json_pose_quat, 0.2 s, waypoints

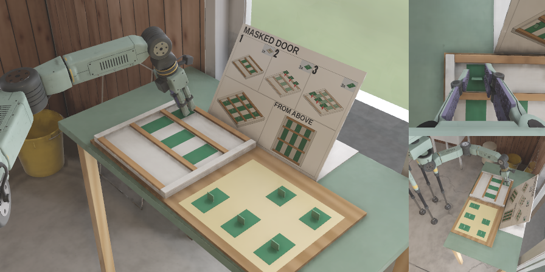R 835 356 49, 34 8 -94, 24 -97 0, 31. Camera 273 -821 854, 39 72 -58, 88 -48 -1
{"arm": {"position": [0.835, 0.356, 0.049], "rotation": [0.020, -0.977, -0.117, -0.175], "gripper": 0.031}}

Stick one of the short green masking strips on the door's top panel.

{"arm": {"position": [0.835, 0.356, 0.045], "rotation": [0.019, -0.977, -0.118, -0.175], "gripper": 0.032}}
